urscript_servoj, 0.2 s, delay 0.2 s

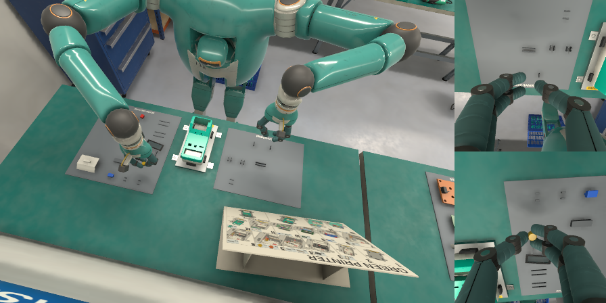R joints 109 46 -94 78 -79 76 -37, 567 -129 72, 0 -4 -100, 0 -100 4, 1, tips 0 -11 146, 12 9 147, -12 7 147. L joints 106 86 -79 122 -77 84 -31, 411 261 168, 0 0 -100, 0 -100 0, 12, tips 0 15 146, 12 -14 147, -12 -14 147. Torso joints 440. Base. Camera 815 156 761, -46 -3 -89, -21 98 8
servoj([1.9063, 0.8064, -1.6448, 1.3666, -1.3856, 1.3182, -0.6387]) # right
rq_move(252) # right
set_thumb([0.000, -0.011, 0.146]) # right
set_index([0.012, 0.009, 0.147]) # right
set_middle([-0.012, 0.007, 0.147]) # right
servoj([1.8434, 1.5067, -1.3790, 2.1252, -1.3395, 1.4684, -0.5479]) # left
rq_move(231) # left
set_thumb([0.000, 0.015, 0.146]) # left
set_index([0.012, -0.014, 0.147]) # left
set_middle([-0.012, -0.014, 0.147]) # left
set_torso([0.440])
set_base([0.000, 0.000, 0.0000])

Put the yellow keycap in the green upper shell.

servoj([1.9898, 0.7417, -1.6252, 1.5637, -1.3605, 1.3113, -0.3710]) # right
rq_move(255) # right
set_thumb([0.000, -0.006, 0.144]) # right
set_index([0.012, 0.005, 0.145]) # right
set_middle([-0.012, 0.004, 0.146]) # right
servoj([1.8363, 1.5024, -1.3836, 2.1217, -1.3434, 1.4635, -0.5500]) # left
set_thumb([0.000, 0.015, 0.145]) # left
set_torso([0.442])
